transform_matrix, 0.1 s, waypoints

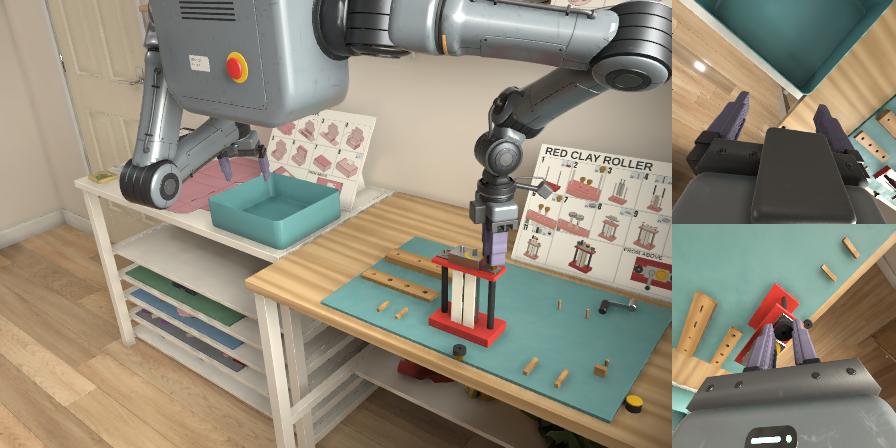R 253 -329 200, 0 0 -100, -66 -75 0, 26. L 255 382 226, 23 12 -97, 49 -87 2, 94. Base. Camera -712 -811 783, 66 61 -43, 65 -76 -7
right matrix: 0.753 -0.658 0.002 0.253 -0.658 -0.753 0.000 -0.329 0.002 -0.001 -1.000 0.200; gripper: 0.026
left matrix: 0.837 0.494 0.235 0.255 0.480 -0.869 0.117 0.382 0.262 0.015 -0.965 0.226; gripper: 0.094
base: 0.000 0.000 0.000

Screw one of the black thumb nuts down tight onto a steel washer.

right matrix: 0.376 -0.926 0.002 0.253 -0.926 -0.376 -0.001 -0.329 0.002 -0.001 -1.000 0.200; gripper: 0.000
base: -0.001 0.000 -0.001
